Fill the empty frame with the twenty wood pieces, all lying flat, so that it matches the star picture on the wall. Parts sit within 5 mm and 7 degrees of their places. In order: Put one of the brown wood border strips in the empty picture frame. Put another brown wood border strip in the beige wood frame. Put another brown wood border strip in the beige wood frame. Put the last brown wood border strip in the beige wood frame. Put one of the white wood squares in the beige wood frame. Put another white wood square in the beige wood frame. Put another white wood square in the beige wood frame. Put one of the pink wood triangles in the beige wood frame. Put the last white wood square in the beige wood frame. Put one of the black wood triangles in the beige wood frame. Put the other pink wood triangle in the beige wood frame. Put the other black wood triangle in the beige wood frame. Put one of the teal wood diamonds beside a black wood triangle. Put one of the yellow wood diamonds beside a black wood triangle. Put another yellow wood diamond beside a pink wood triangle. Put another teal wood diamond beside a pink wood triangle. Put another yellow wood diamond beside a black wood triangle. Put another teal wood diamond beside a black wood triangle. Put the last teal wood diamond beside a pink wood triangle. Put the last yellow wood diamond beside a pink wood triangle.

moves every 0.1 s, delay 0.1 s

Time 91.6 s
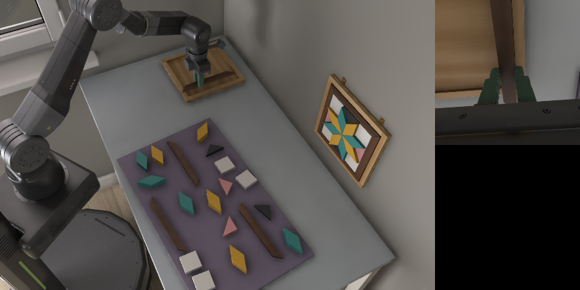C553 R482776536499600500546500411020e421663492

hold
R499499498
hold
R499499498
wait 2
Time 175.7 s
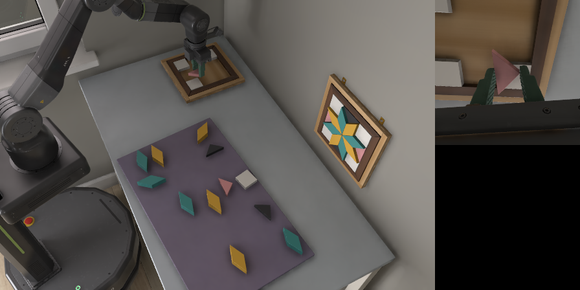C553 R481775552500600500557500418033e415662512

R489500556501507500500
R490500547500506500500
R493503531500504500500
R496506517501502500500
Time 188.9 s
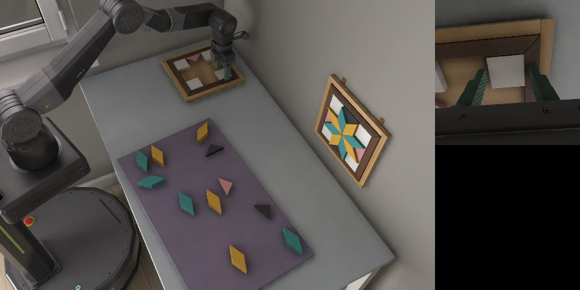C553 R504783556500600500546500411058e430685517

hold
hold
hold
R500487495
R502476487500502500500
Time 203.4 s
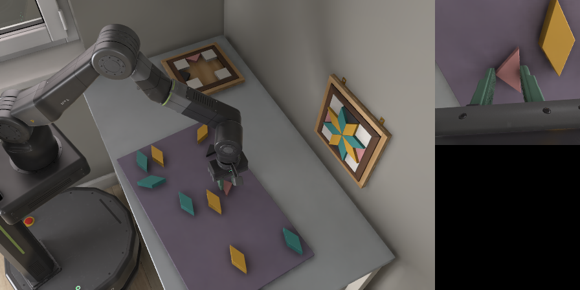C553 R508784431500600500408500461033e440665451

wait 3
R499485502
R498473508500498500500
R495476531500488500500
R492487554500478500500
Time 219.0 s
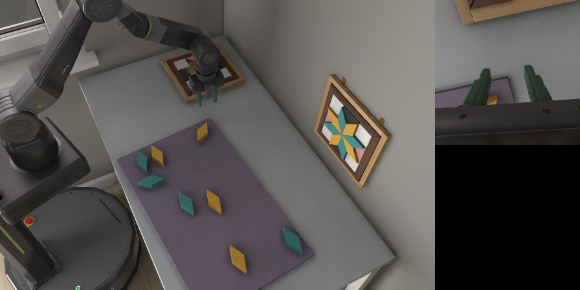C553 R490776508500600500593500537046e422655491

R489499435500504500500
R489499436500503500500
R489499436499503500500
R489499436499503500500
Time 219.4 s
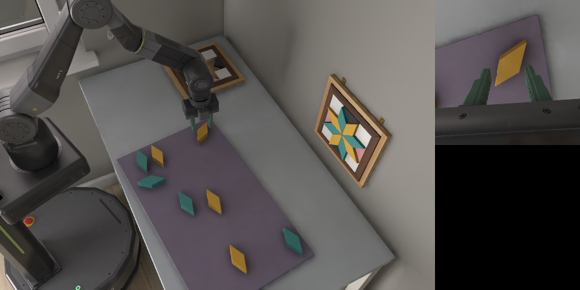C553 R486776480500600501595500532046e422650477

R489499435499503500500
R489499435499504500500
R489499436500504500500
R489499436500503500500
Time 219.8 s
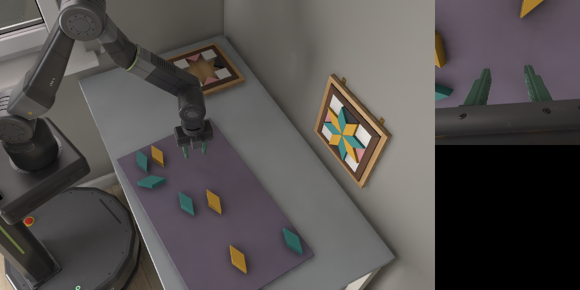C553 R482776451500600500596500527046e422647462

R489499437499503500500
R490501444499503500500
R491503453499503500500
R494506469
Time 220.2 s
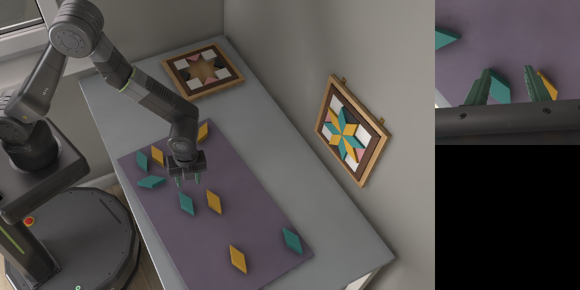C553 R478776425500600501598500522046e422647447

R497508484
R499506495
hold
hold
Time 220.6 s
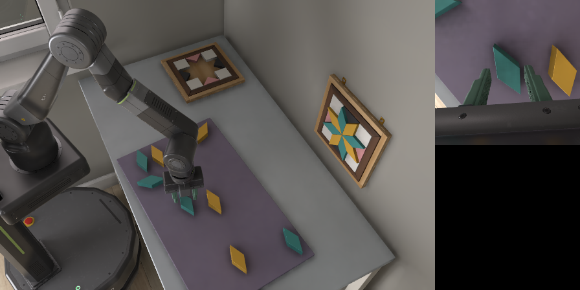C553 R476779416500600500598500521046e423649442

R499499500
R499500500
R499506501
R499512501500500500460
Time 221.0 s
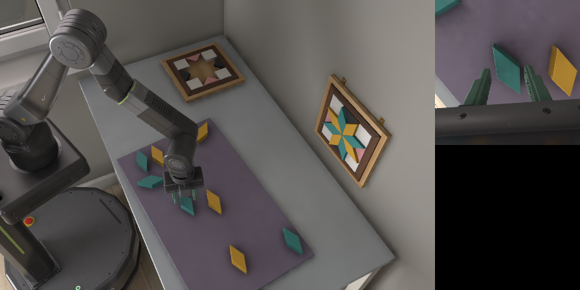C553 R476779416500600500598500521046e423649442

R499509501500500500460
R499502501500500499460
hold
R499499500500500500490
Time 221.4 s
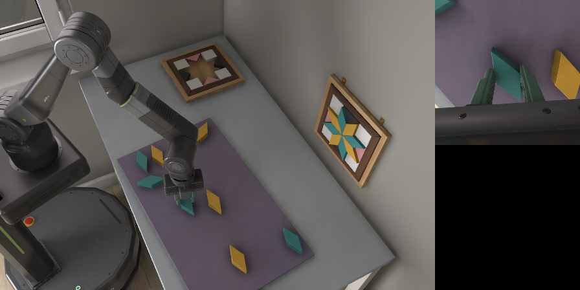C553 R476783416500600500598500521034e425651442

R499500500500500500490
R499500500500500500490
R499499500
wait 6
R499499501
hold
hold
hold
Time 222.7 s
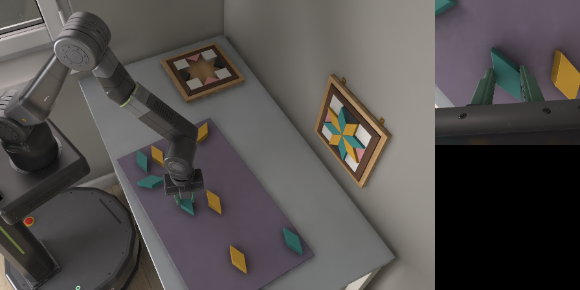C553 R476783416500600500598500521034e425651442

R499486502
R500474508500502500500
R502476530500507500500
R505487552500512500500
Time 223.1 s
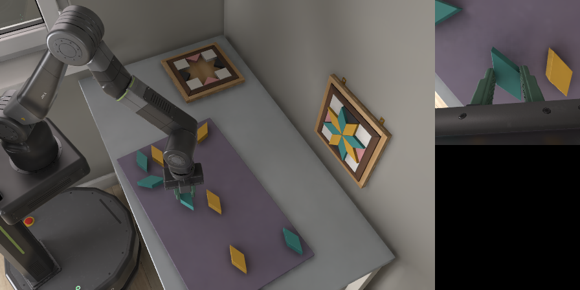C553 R476776419500600500598500518034e422648443

R507494564500515500500
R507498566500516500500
R506499566501516500500
R506499566501515500500
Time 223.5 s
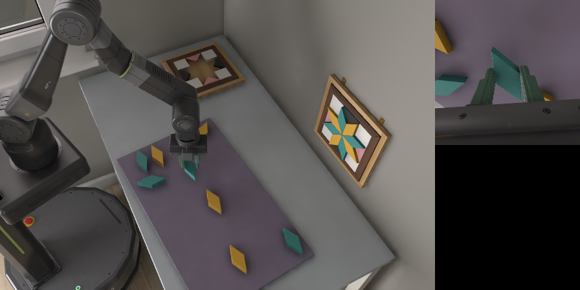C553 R479774446500600499600500496034e420645458

R507499566501515500500
R507500566500515500500
R506500566500516499500
R506500565501516499500
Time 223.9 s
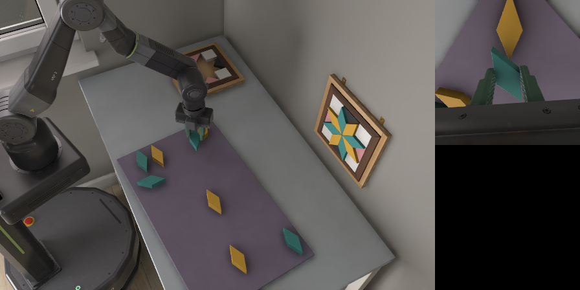C553 R482774475500600499596500473034e420647472

R506499565501515500500
R507499565501515500500
R507499566501516500500
R506499565501516500500
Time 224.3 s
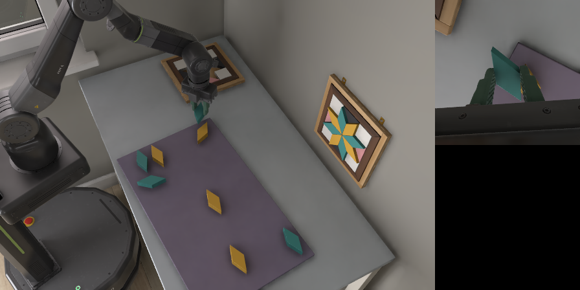C553 R485774503500600499587500451034e419651487

R506499565500516500500
R507499565500515500500
R507500566501515499500
R507500565501516499500
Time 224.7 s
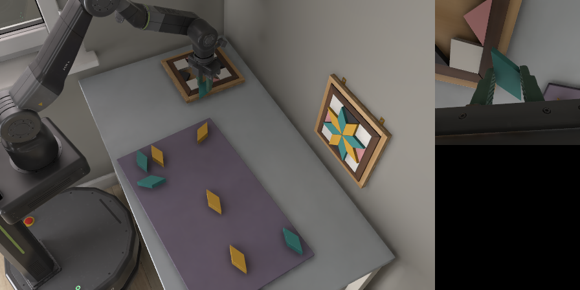C553 R488774532500600499573500432034e420659502

R506499565501516500500
R506499564501515500500
R506499557501513500500
R505500547500511499500
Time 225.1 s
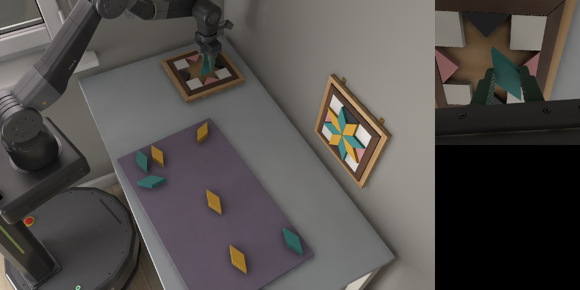C553 R491774560500600499556500417034e420671516

R503501532500508499500
R501501519501505500500
R501500507
R500500502
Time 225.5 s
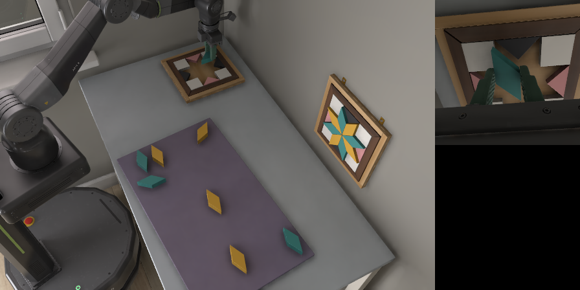C553 R492774573500600500546500411034e421681524

hold
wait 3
R500499498
hold
hold
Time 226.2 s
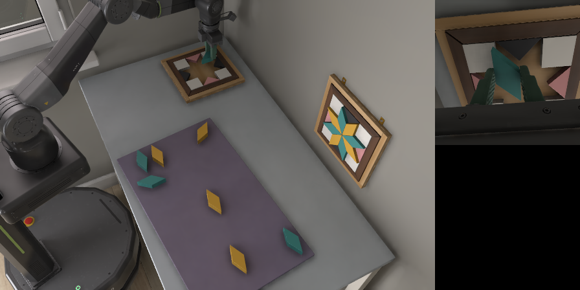C553 R493775573500600500547500412034e421682524

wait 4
R499502498
R499506497
R499511498
R499514499
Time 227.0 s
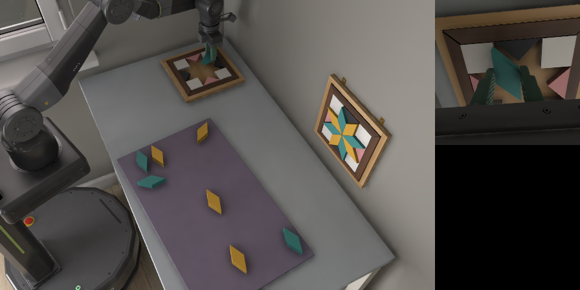C553 R493776572500600500547500412034e421682524

R500514500
R501511501
R501506501
hold
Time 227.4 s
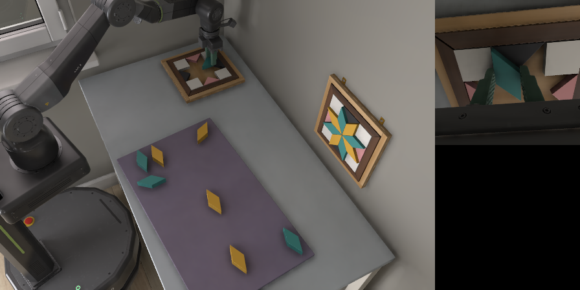C553 R493782573500600500547500412034e423686525

hold
R499499499500500500510
R499499499500500500506
hold
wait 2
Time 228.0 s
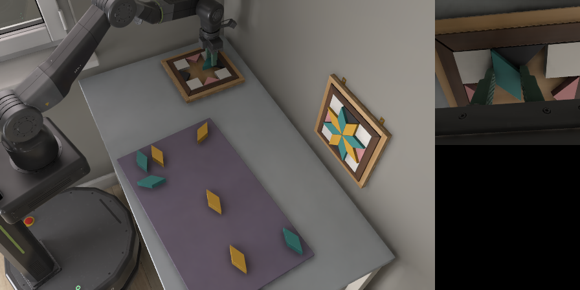C553 R493782573500600500547500412042e423686525

hold
hold
hold
R499487495
R499477487500499500500
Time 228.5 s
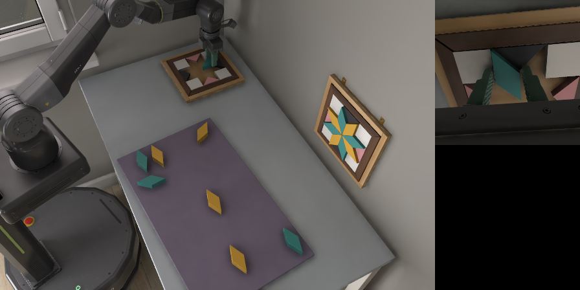C553 R493782573500600500547500412040e423686525

R497480464500496499500
R496492443500494500506
R495497433500493500500
R495499432500492500500
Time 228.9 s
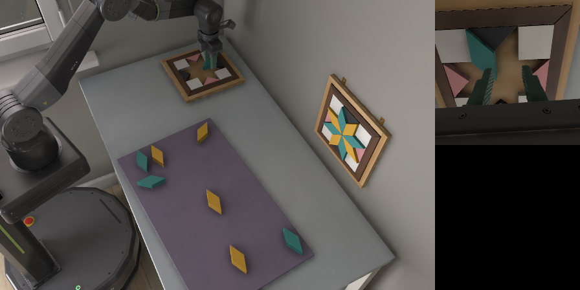C553 R492776558500600500551500414040e421673517

R494499432500492500500
R495499432499492500500
R495499432499492500500
R495499433500492500500
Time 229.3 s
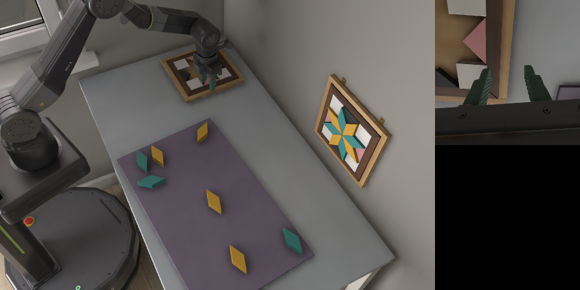C553 R491776529500600500561500421046e422661502

R495499433500492500500
R494499434499493500500
R495501441499493500500
R496503452499494500500
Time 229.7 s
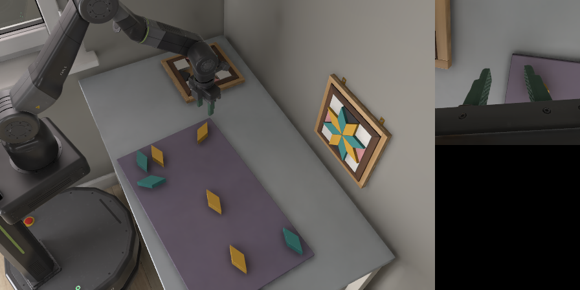C553 R489776500500600500570500429046e422653487

R497506468499496500500
R497507483
R498505494500499500500
hold
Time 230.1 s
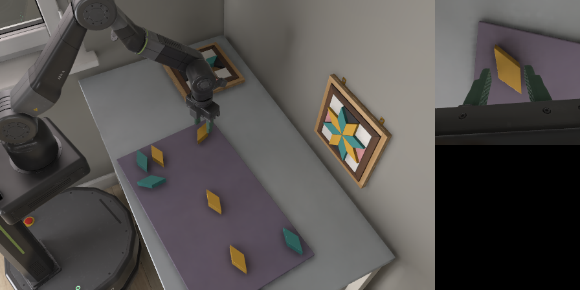C553 R488778485500600500574500433046e424652480

hold
R499499500
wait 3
R498500501
hold
R499499500
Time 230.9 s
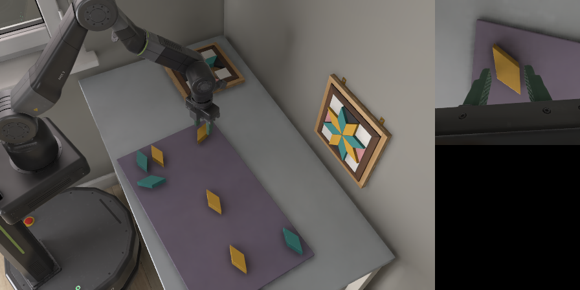C553 R488779485500600500575500434046e424653480

hold
R499499500
R499503500
R499510500
R500511500500500500460
R500505500500500500460
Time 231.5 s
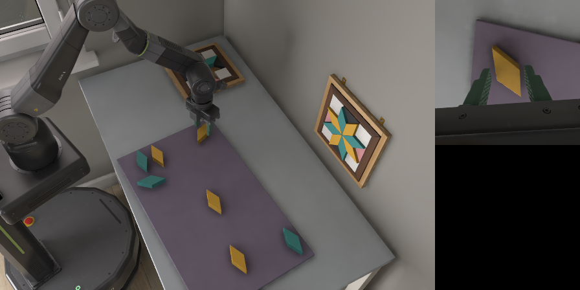C553 R488781484500600500575500434046e425654480

R499500500500500499460
R498499500500500499465
hold
R499499500
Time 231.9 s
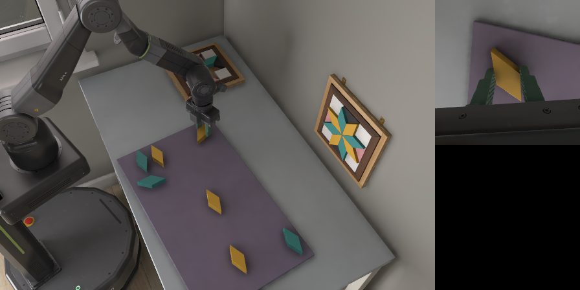C553 R488783484500600500575500434034e426655481

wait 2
R499486501
R500475506500501500500
R502476526500510500500
R505485548500520500500
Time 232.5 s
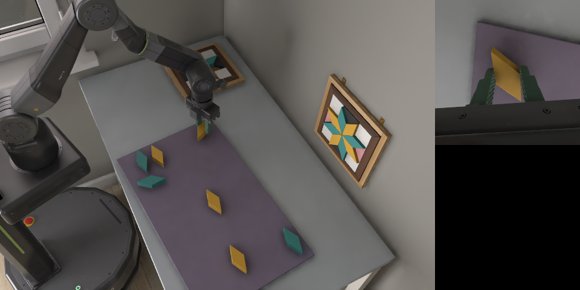C553 R488777485501600500574500433034e424652480

R506493560500525500500
R506497562500526500500
R506499561500525500500
R506499561501525500500
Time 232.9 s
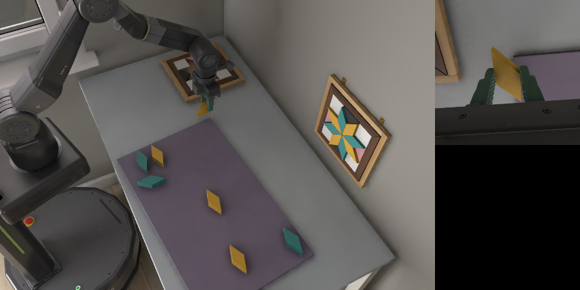C553 R491774506500600500552499414034e422655492

R506500561501526500500
R507500561501526500500
R507499561501526499500
R506499559500525499500
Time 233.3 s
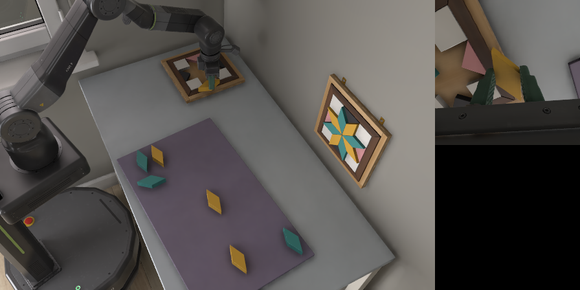C553 R494774536500600499511500401034e423664505

R505499553500522500500
R505500544501519500500
R503501530501513499500
R501502518501508499500
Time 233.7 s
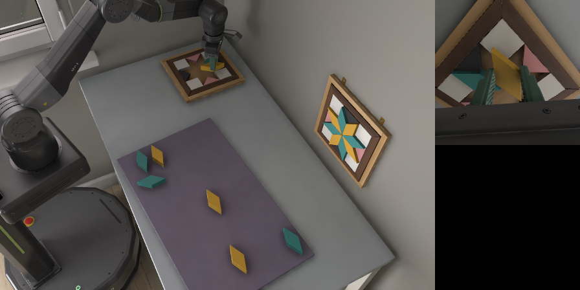C553 R496774559500600499477499403034e423676517

R500501508501504500500
hold
hold
hold
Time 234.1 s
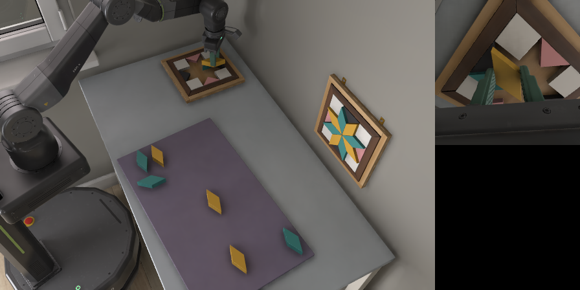C553 R497775564500600500470500405034e424679519

hold
hold
hold
R500499499
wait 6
R498502498
R497504496
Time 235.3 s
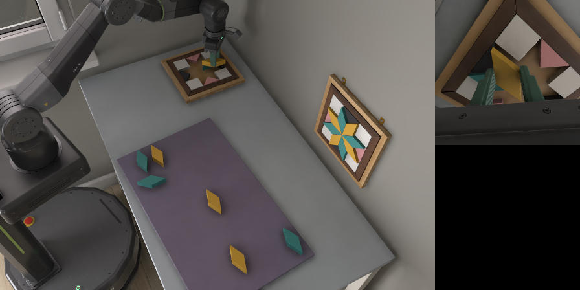C553 R497775564500600500470500405034e424679519

R497505497
R498505499
R499505501
R499504502
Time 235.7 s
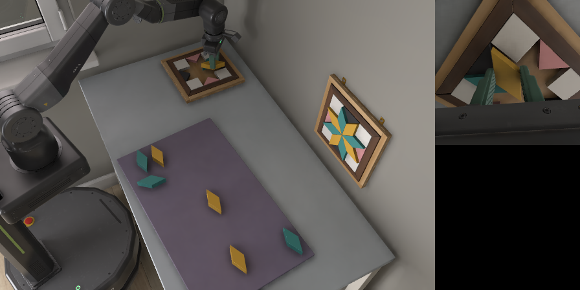C553 R496777563500600500470500405034e424679519

R498504501
R499505500
R502508500
R504509500
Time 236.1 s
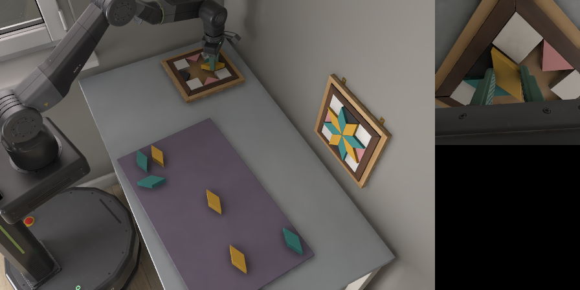C553 R496779564500600500470500405034e424681520

R502506499
hold
hold
hold
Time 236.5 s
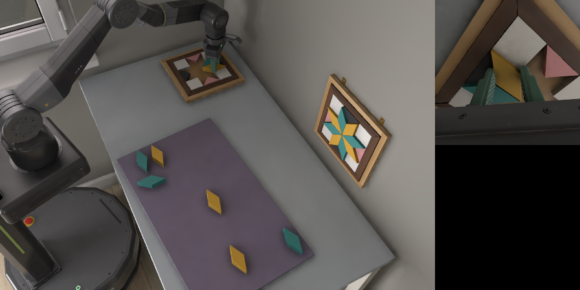C553 R497782563500600500470500405034e425683520

R499499500500500500510
R499499500500500500506
hold
hold
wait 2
